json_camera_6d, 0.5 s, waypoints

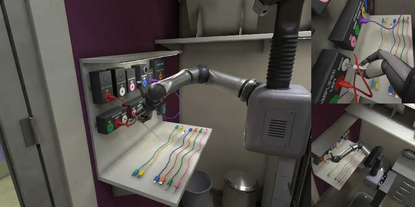R -98 74 836, -80 56 22, 45 32 83, 3, tips 12 28 105, 13 49 106, 6 38 55, -9 36 48. Base. Camera 534, -4 -95 -30
{"arm": {"position": [-0.098, 0.074, 0.836], "rotation": [-0.393, -0.766, 0.509, 0.449, 0.323, 0.833], "gripper": 0.003, "thumb": [0.012, 0.028, 0.105], "index": [0.013, 0.049, 0.106], "middle": [0.006, 0.038, 0.055], "ring": [-0.009, 0.036, 0.048]}, "base": [0.000, 0.000, 0.000]}

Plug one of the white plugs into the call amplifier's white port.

{"arm": {"position": [-0.106, 0.073, 0.840], "rotation": [-0.393, -0.766, 0.509, 0.449, 0.324, 0.833], "gripper": 0.000, "thumb": [0.014, 0.044, 0.099], "index": [0.016, 0.033, 0.100], "middle": [0.005, 0.037, 0.055], "ring": [-0.009, 0.036, 0.048]}, "base": [0.000, 0.000, 0.000]}
